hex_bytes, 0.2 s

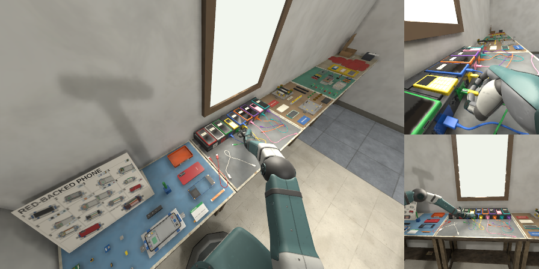R 285 776 668, -44 67 60, 80 -1 60, 0, tips 17 37 105, 19 55 109, 6 45 63. Base. Head 52 50. Camera 825, 0 77 64, 100 0 0

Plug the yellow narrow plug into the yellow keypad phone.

82D7FC81485C78885CFFF800800800800800800800800800800800800800800
